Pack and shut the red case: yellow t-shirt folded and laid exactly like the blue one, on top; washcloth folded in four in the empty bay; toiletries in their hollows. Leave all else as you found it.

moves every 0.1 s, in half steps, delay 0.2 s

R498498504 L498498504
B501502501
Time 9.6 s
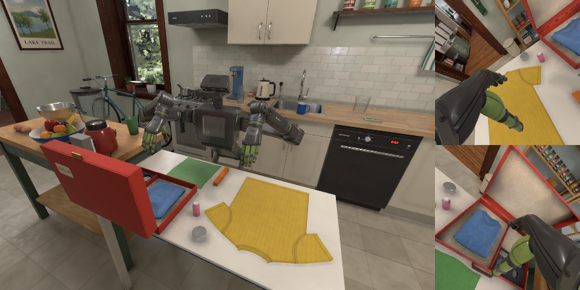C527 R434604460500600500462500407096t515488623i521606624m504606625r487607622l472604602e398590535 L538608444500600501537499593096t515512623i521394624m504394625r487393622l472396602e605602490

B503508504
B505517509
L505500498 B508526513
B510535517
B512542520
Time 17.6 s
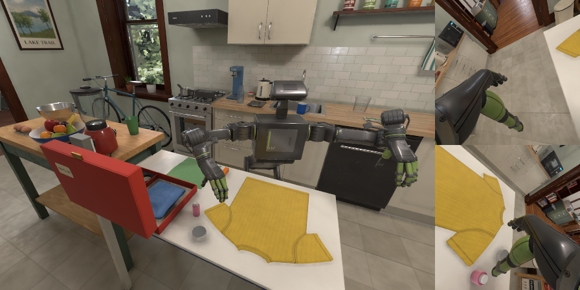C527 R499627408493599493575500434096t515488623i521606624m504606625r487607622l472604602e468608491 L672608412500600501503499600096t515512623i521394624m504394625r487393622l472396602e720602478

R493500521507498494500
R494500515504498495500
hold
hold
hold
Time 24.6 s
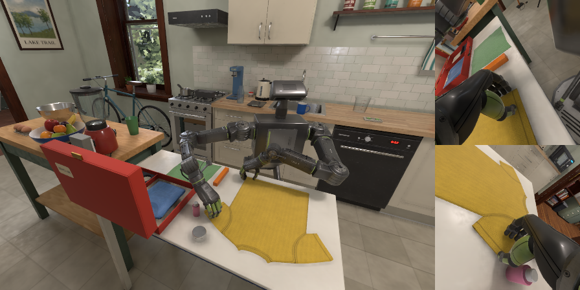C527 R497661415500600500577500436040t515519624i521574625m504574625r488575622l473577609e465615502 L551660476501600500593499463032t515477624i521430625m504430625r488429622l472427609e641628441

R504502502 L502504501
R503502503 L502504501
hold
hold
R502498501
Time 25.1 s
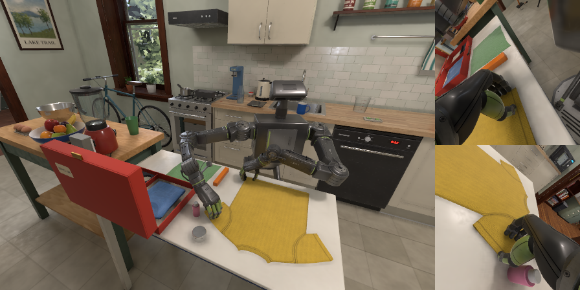C527 R497662415500600500577500436040t515519624i521574625m504574625r488575622l473577609e465615502 L551661476501600500593500463032t515477624i521430625m504430625r488429622l472427609e642629442

hold
hold
R502500501 L501500503
L501502503
R502502501
L502504501
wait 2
R503504499t500505500i500496500m500496500r500495500l500495500 L504502500t500495500i500505500m500505500r500505500l500505500
R505504498 L507502499
Ri500496500m500496500r500495500l500495500 L507502499i500505500m500505500r500505500l500505500
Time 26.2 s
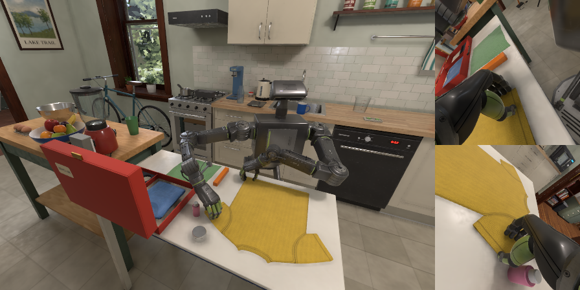C527 R497662415500600500577500436040t515519624i521574625m504574625r488575622l473577609e465615502 L551661476501600500593499463032t515477624i521430625m504430625r488429622l472427609e641629442

R505504498t500504500i500496500m500496500r500494500l500495500 L507502499t500496500i500505500m500505500r500505500l500505500
R508504497t500504500i500496500m500496500l500495500 L508502497t500496500i500505500m500505500r500505500l500505500
R508502497i500496500m500496500r500494500l500495500 L508502497t500496500i500505500m500505500r500505500l500505500
R508502497t501504500i500496500m500496500r500494500l500495500 L508502497t500496500i500505500m500505500r500505500l500505500
R506504496t501504500i500496500m500496500r500494500l500495500 L508502497t500496500i500505500m500505500r500505500l500505500
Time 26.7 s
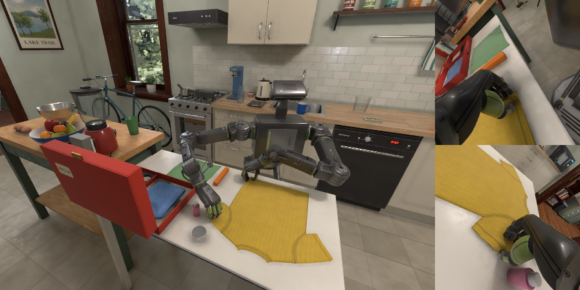C527 R498662414500600500577500436028t514525624i521568625m504568625r488565622l472568609e465616501 L552661476501600500593499463016t515470624i521438625m504439625r488438622l472436609e643629441

R506504496t501504500i500496500m500496500r500494500l500495500 L507502499t500497500i500505500m500505500r500506500l500505500
R507502499t500504500i500496500m500496500r500494500l500495500 L507502499t500497500i500505500m500505500r500506500l500505500
R507502499t500504500i500496500m500496500r500494500l500495500 Lt500497500i500506500m500505500r500506500l500506500
R508504497t500504500i500496500m500496500r500494500l500495500 Lt500497500i500506499m500505500r500506500l500506500
R506502496t501504500i500496500m500496500r500494500l500495500 Lt500496500i500507499m500505500r500506500l500506500
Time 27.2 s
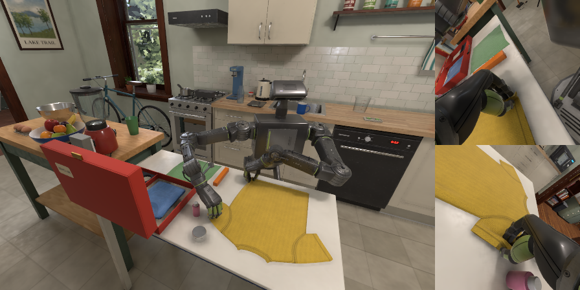C527 R499662414500600500577500436017t514530624i521562625m504561625r488556622l472560609e465616500 L553661475500600500593500463003t515464624i521445626m504446625r488446622l472444609e645629441

R505502498t501504500i500496500m500496500r500494499l500495500 Lt500495500m500506500
Rt501504500i500496500m500496500l500495500 Lt500497500i500504499m500502500l501503500
R504502500t500504500i500496500m500496500l500495500 Lt502481493i499511496m500506497r500501499
Rt500504500i500495500m500495500r500499500l501496500 Lt504464483i497520491m501510494
Rt500505500i500495500m500495500 Lt507454472i496527486m502514492
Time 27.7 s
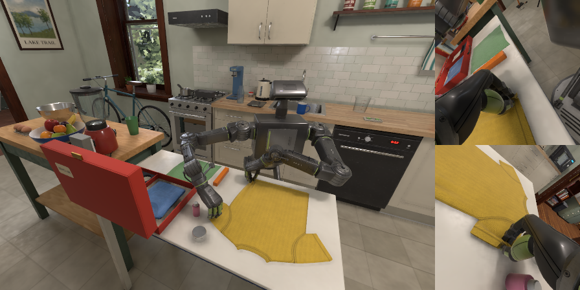C527 R500662413500600500577500436005t515535624i521555625m504555625r487548621l472552609e465616499 L553661475500600500593500463000t515464625i522449626m504451626r487453622l472451610e645629441

Rt500505500i500495500m500495500
Rt500506500i500494499m500495500
Rt501511497i499493498m500497499
Rt503529487i498484493m501491495
Rt506544475i497475487m501487492
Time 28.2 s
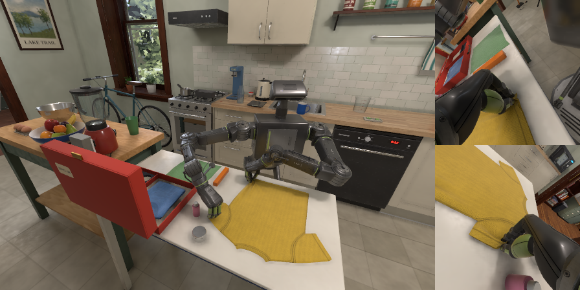C527 R501662413500600500577500436000t515537626i521551626m504551626r487547621l473549609e466616499 L553661475500600500593500463000t515461624i522450626m503453625r487453621l473451610e645629441

Rt507547471i496473486m501486492
Ri495474486
hold
hold
R502486501501498503500 L504494502501500503500
R504468500502496505500 L505488502502500505500
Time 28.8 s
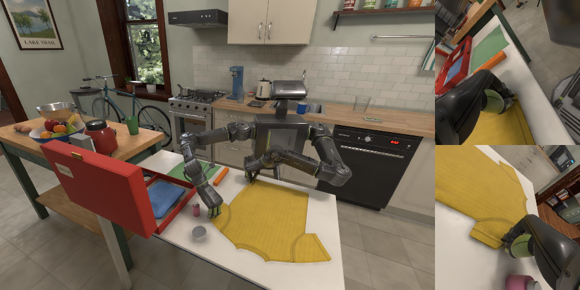C527 R501662413500600500577500436000t515539625i522551626m504550626r487547621l473549609e466616499 L553661475500600500593500463000t515461624i522450626m503453625r487453621l473451610e645629441

R510458498502496505500 L505484502503500508500
R512456497502496505500 L506484501
R515458496503494508500 L506486501502500505500
R516460494503494508500 L507488499501500507500
R520462494502496505500 L509488500503500508500
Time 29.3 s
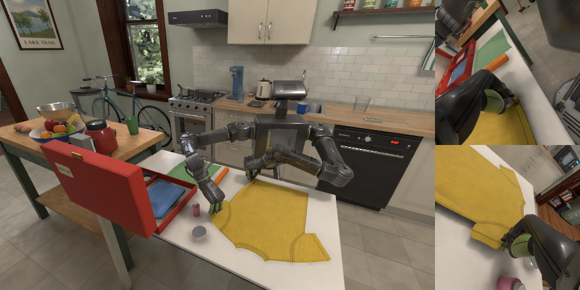C527 R502654412496600502579504438000t515540625i522551626m504550626r487547621l473549609e466615496 L554659475496600502593504463000t515461624i522450626m503453625r487453621l473451610e647630441

R523464493502496505500 L510486498504500506500
R524466491504496506500 L510486498502500505500
R526466490504496506500 L510488498502500505500
R529468489502494505500 L512490499502500505500
R532470488501494507500e515486470 L512490497501500507500
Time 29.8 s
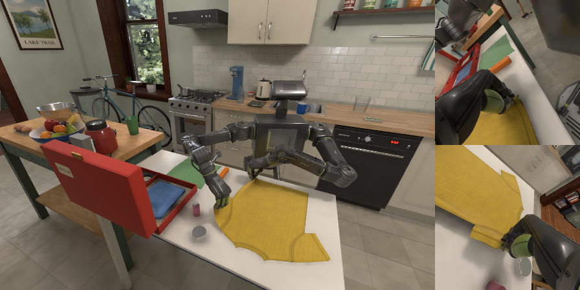C527 R507645409490599505581511442000t515540625i522551626m504550626r487547621l473549609e469614488 L556656474490599504592511463000t515461624i522450626m503453625r487453621l473451610e651631442

R533472488503496508500e517480466 L512490497503500508500
R536476487504496506500e520484465 L512490497504500506500
R537478486504496506500e522490464 L514492497502500505500
R538478484502496505500e526488461 L512490497502500505500
R540484485502494505500e528492462 L515494496502500505500
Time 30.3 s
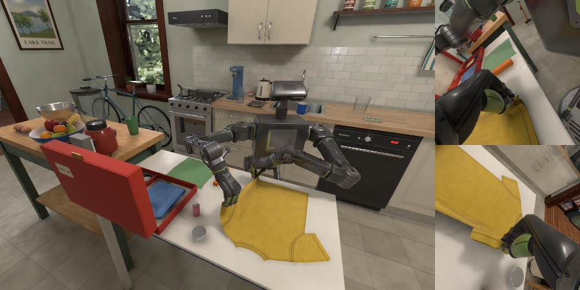C527 R516638406484598507583517446000t515540625i522551626m504550626r487547621l473549609e474610479 L558653473484599507591517463000t515461624i522450626m503453625r487453621l473451610e656633442

R538486484502496505500 L515496496502500505500
R526490492
hold
Rt507545472 L499496502499500502500
R499498502
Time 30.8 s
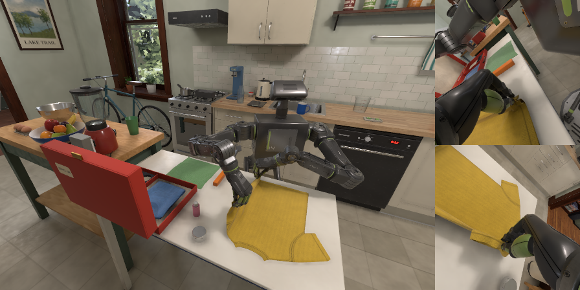C527 R524635402480598508583521449000t515540625i522551626m504550626r487547621l473549609e481608470 L561652472481598508591521464000t515461624i522450626m503453625r487453621l473451610e661634443

hold
Ri496472485m501485492
hold
hold
hold
R518496493501496503500 L509498500501500503500
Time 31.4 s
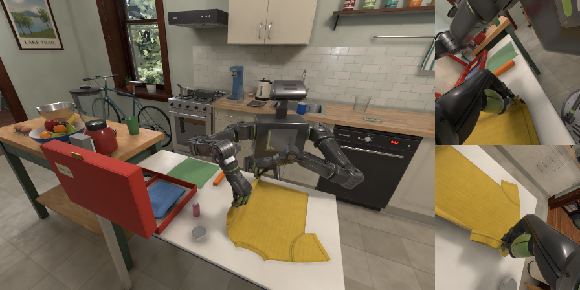C527 R523635402480598508583521449000t515540625i522551626m504551626r487547621l473549609e481608470 L561652472480598508591522464000t515461624i522450626m503453625r487453621l473451610e661634443

R537494486504496506500 L514496497502500505500
R545494482504496506500 L518496495504500506500
R543496482504496506500 L516498494504500506500
R542500483502494505500 L514498497502500505500
R542504483502494505500 L514498497502500505500
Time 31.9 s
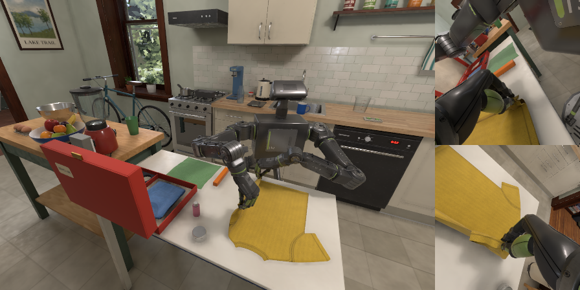C527 R530634398477597510584525452000t515540625i522551626m504551626r487547621l473549609e485606465 L563652471477597510590525464000t515461624i522450626m503453625r487453621l473451610e665636444

R540506483504496506500 L514500497501500507500
R540508485504496506500 L513502495501498507500
R540512485502496505500 L513502495502500505500
R537514486502496505500 L515504496504500506500
R535518485504496506500 L512504497504500506500
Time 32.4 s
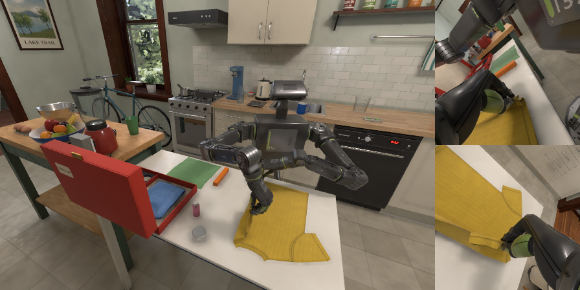C527 R541637394471595512585531457000t515540625i522551626m504551626r487547621l473549609e495605457 L566652470471595511588531465000t515461624i522450626m503453625r487453621l473451610e670639447

R534520487504494506500 L512504497501500507500
R532524488502494505500 L512506497501500507500
R529524489502496505500 L512506499502500505500
R525526489504496506500 L509508500502500505500
R524530491504496506500e530500487 L507508499502500505500
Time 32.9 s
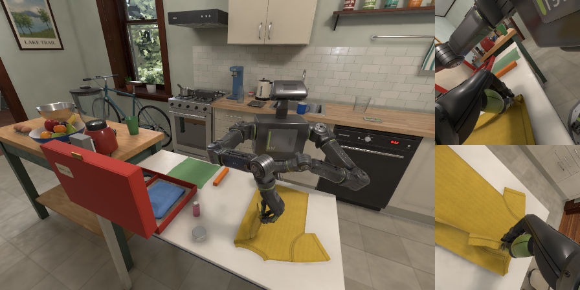C527 R549643389466593514585537462000t515540625i522551626m504551626r487547621l473549609e505606451 L569654468466593514586537466000t515461624i522450626m503453625r487453621l473451610e676643450

R520532494504496506500e527504488 L507508499502500505500
R518530495504496506500 L507508499502500505500
R513534495505496504500 L506510501504500506500
R511534496503496503500 L504510500503500508500
R508536497502496505500 L503510499501500507500
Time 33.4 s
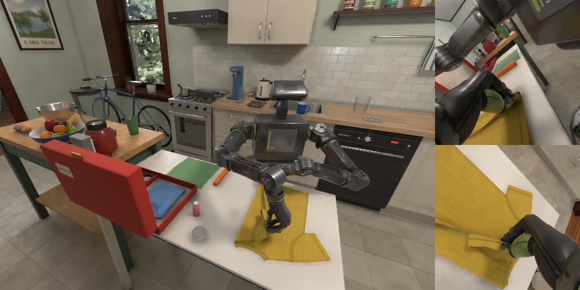C527 R554651387460590516584543467000t515540624i522551626m504551626r487547621l473549609e513608447 L571656468461591516584542466000t515461624i522450626m503453625r487453621l473451610e679646454

R507534499502496505500 L502510501502500505500
R504518502503498503500 L502506501
R501504503
R499498502
hold
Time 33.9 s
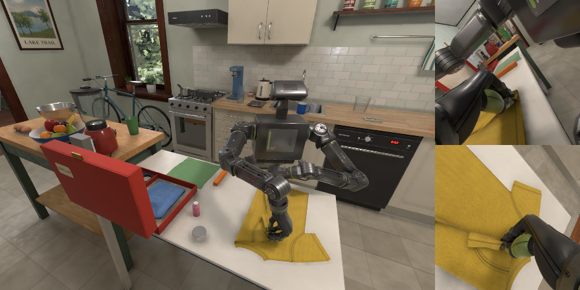C527 R556659386456588518583547470000t515541624i522551626m504551626r487547621l473549609e517611446 L571659467457588518582547467000t515461624i522450626m503453625r487453621l473451610e681650457

hold
hold
L499498502
R499498502
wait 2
R496496505 L498498504
R490492507
R488490508
R488490508 L499496502
R488492508 L498496504
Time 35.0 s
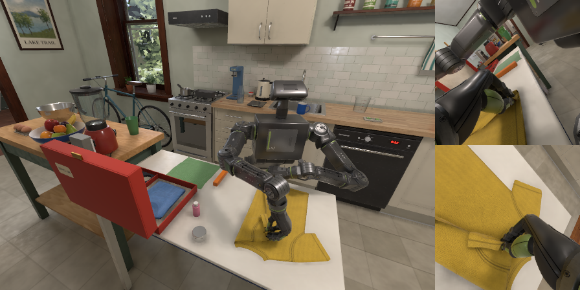C527 R555659387456588518583547470000t515541624i522551626m504551626r487547621l473549609e516611446 L571659468457588518582547467000t515461624i522450626m503453625r487453621l473451610e681650457

R489492506 L497496503e502494496
R490490507
R490490509 L499498502
R488500508
R489508506 L498500504
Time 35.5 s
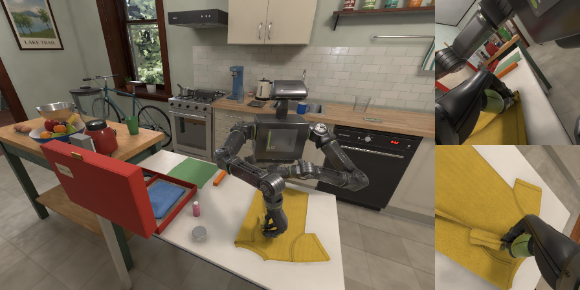C527 R551657388456588518583547470000t515541624i522551626m504551626r487547621l473549609e513611447 L570658468457588518582547467000t515461624i522450626m503453625r487453621l473451610e681649456

R489512504 L498502504
R489510504 L498502504
R494506504
L499500502
hold
